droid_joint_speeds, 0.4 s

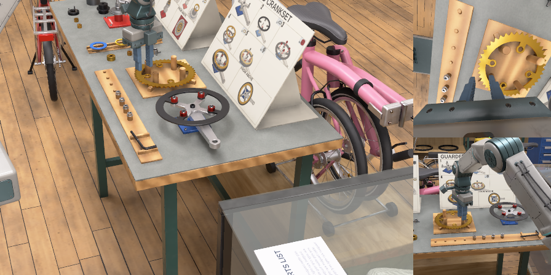R joints -32 45 -23 80 18 59 81, 631 186 78, 0 0 -100, 97 25 0, 29. Torso joints 520. Base. Camera -70 -1473 985, 40 74 -54, 88 -47 1

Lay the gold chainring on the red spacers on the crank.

[0.00, 0.02, 0.00, -0.01, 0.00, -0.01, 0.02, 0.74, 0.000, 0.000, 0.000, 0.000]
